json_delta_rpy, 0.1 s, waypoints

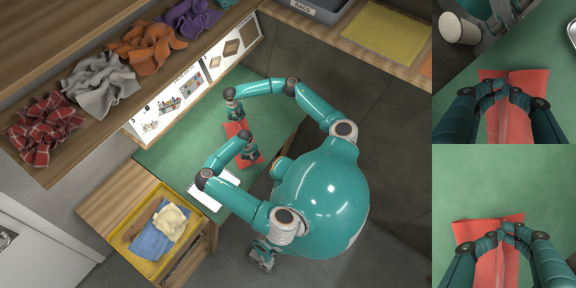R 540 -246 45, -14 -20 -97, -51 -82 25, 0, tips 0 -6 143, 12 5 145, -12 6 145. L 339 -90 46, -15 -21 -97, 60 76 -25, 0, tips 0 5 145, 12 -7 145, -12 -5 147. Base. Camera 41 611 1422, 31 -41 -86, -78 -62 1

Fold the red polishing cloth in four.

{"right": {"position": {"x": 1.6, "y": 1.2, "z": -10.0}, "rotation": {"roll": 0.1, "pitch": -0.4, "yaw": -0.1}, "grip": 0.01, "thumb": {"thumb_x": 0.0, "thumb_y": 11.0, "thumb_z": -6.0}, "index": {"index_x": 0.0, "index_y": -7.8, "index_z": -3.8}, "middle": {"middle_x": 0.0, "middle_y": -9.7, "middle_z": -4.2}}, "left": {"position": {"x": 0.0, "y": 0.0, "z": -10.0}, "rotation": {"roll": 0.3, "pitch": -0.5, "yaw": 0.0}, "thumb": {"thumb_x": 0.0, "thumb_y": -15.9, "thumb_z": -8.8}, "index": {"index_x": 0.0, "index_y": 9.1, "index_z": -3.9}, "middle": {"middle_x": 0.0, "middle_y": 14.8, "middle_z": -7.3}}, "base": {"forward": -0.1, "left": 0.8, "turn_left": 0.0}}
